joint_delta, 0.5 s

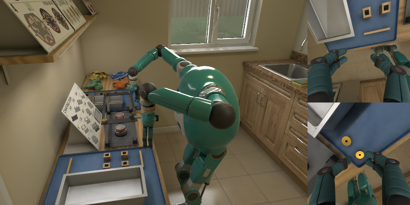R joints 91 96 -93 118 -84 68 -11, 380 -373 58, 0 1 -100, -63 -77 -1, 31, tips 0 -25 146, 12 24 147, -12 23 147. L joints 86 98 -59 122 -72 93 -58, 360 342 199, 1 1 -100, -25 -97 -1, 57, tips 0 38 145, 12 -37 147, -12 -37 147. Torso joints 473. Base. Camera 456 1148 775, -13 -89 -43, -99 15 -1

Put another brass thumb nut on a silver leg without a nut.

R485491496497487484505499t500500500i500500500m500500500 L500500500500500500500501t500500500i500499500m500500500 B500500500
